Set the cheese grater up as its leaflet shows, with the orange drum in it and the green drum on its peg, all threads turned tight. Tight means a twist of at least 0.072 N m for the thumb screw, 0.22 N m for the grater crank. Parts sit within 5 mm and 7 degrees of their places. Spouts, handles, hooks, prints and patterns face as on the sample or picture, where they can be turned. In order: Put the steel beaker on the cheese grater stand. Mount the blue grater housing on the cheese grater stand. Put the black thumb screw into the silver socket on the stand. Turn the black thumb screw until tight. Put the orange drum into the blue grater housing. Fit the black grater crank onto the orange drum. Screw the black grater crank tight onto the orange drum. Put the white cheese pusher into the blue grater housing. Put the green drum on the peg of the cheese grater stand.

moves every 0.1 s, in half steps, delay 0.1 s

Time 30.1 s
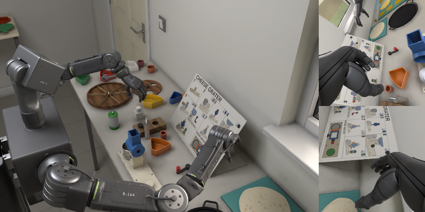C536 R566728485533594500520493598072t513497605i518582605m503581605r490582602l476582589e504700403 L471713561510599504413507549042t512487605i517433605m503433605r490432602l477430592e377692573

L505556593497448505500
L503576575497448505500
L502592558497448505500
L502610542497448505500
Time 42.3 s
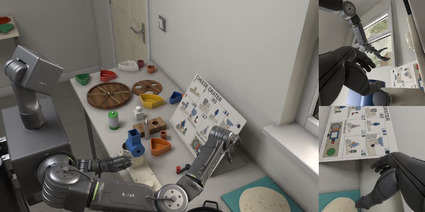C536 R566728484533594500520493598072t513497605i518582605m503581605r490582602l476582589e504700404 L462763508590500544463554575031t513480604i518436605m503436605r490436602l477434592e345745503

L484516533455500478500t502504501
L479502538458500479500t499504501
L479488540458500479500t497503500
L480474536458500479500t496502500
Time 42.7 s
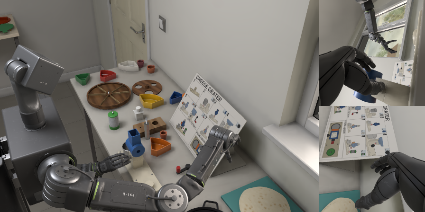C536 R566728485533594500520493598072t513497605i518582605m503581605r490582602l476582589e504700404 L460766513590500544471574560036t517484605i518436605m503436605r490436602l477434592e348747501

L483464531458500479500t494501499
L489458518458500479500t494498499e499500492
L497456505457500477500t495495499e503502483
L504462489462500480500t498494500e508504478
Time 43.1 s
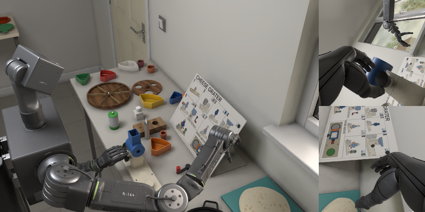C536 R566728485533594500520493598072t513497605i518582605m503581605r490582602l476582589e504700404 L458761518590500544480589541042t511490604i518436605m503436605r490436602l477434592e348746500

L510472476467500484500t500494500e512506477
L513486469477500488500t503494500e516508485
L514502465t505496500e519510493
L515520469493500497500t507499501e521512494
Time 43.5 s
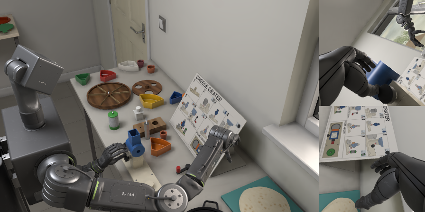C536 R566727485533594500520493598072t513497605i518582605m503581605r490582602l476582589e504700404 L459757515590500544488596525033t507481603i518436605m503436605r490436602l477434592e349747498

L512532477t507503501e524512496
L504538491t506506501e520510500
L497540505t503509501
L489532518t501509501
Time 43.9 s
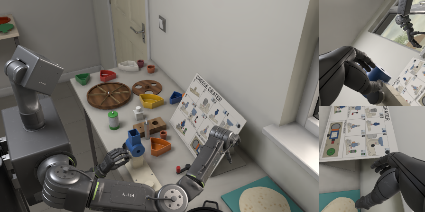C536 R566728484533594500520493598072t513497605i518582605m503581605r490582602l476582589e504700404 L461761512590500544489597523032t515480604i518436605m503436605r490436602l477434592e352749497

L485522527t499506501
L485516527t497503500
L489518518
L494516509t497500500
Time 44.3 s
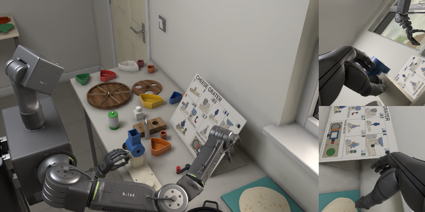C536 R566728485533594500520493598072t513497605i518582605m503581605r490582602l476582589e504700404 L459765515590500544489597523039t515488605i518436605m503436605r490436602l477434592e353749499

Lt499499500
L498506500t499498500
hold
hold
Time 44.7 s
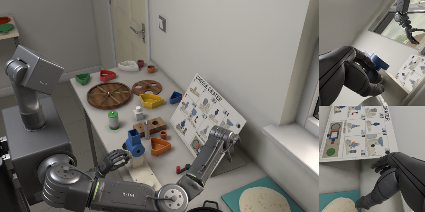C536 R566728485533594500520493598072t513497605i518582605m503581605r490582602l476582589e504700404 L458767516590500544489597523038t513486605i518436605m503436605r490436602l477434592e353749500

hold
L498490498
L498482500
L493476507
L489472516
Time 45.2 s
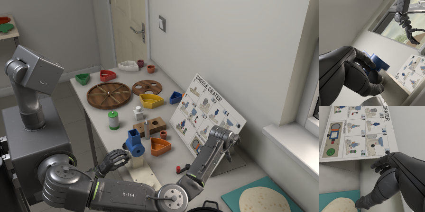C536 R566728485533594500520493598072t513497605i518582605m503581605r490582602l476582589e504700404 L458766516590500544489597523038t512486605i518436605m503436605r490436602l477434592e353749500

L489468518
L492462512
L498460498t500495499
L506462487
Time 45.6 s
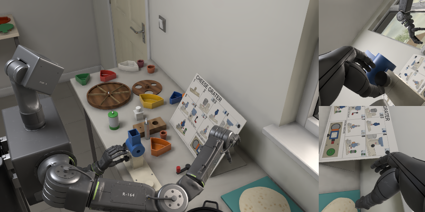C536 R566728485533594500520493598072t513497605i518582605m503581605r490582602l476582589e504700404 L457762519590500544488597523042t512490605i518436605m503436605r490436602l477434592e350748501

L511472474t503493500
L514484465
L516500463t506496500
L516516465t507500500
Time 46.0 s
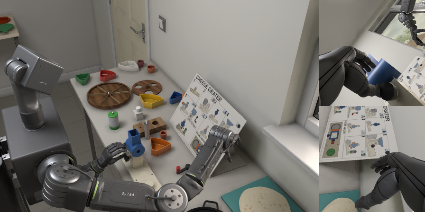C536 R566727485533594500520493598072t513497605i518582605m503581605r490582602l476582589e504700404 L458757516590500544489597523034t508482604i518436605m503436605r490436602l477434592e349747499

L512528476500500500500t506503500
L506536487t504506501
L498536502t501506501
L492534514t499505501
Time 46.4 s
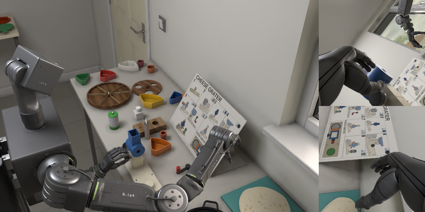C536 R566728484533594500520493598072t513497605i518582605m503581605r490582602l476582589e504700404 L461760512590500544489597523033t516481604i518436605m503436605r490436602l477434592e352749497

L486524525t497503500
L483514531
L482496534t496501500
L483484531
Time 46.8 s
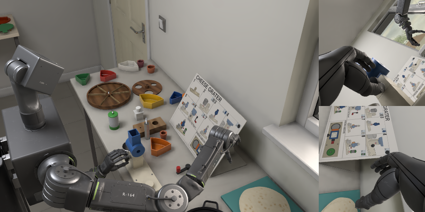C536 R566728485533594500520493598072t513497605i518582605m503581605r490582602l476582589e504700404 L459764514590500544489597523038t516487604i518436605m503436605r490436602l477434592e353749498

L488470523t495498500
L492462512t496496500
L499460496t497494499
L505464483
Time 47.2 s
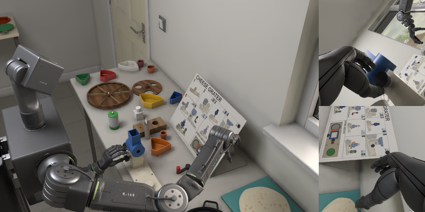C536 R566728485533594500520493598072t513497605i518582605m503581605r490582602l476582589e504700404 L457761519590500544488597523042t510490605i518436605m503436605r490436602l477434592e350748501

L511476472t502494500
L514488465t504495500
L516504465t506497500
L516518467t507500501
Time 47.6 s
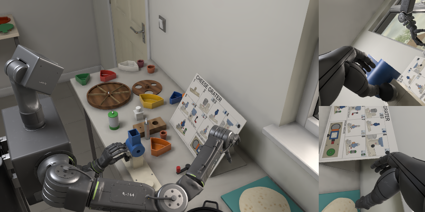C536 R566728485533594500520493598072t513497605i518582605m503581605r490582602l476582589e504700404 L459757516590500544488597523034t507482604i518436605m503436605r490436602l477434592e349747499

L512530477t507503501
L506538489t506506501
L497536505t503508501
L491532516t501507501
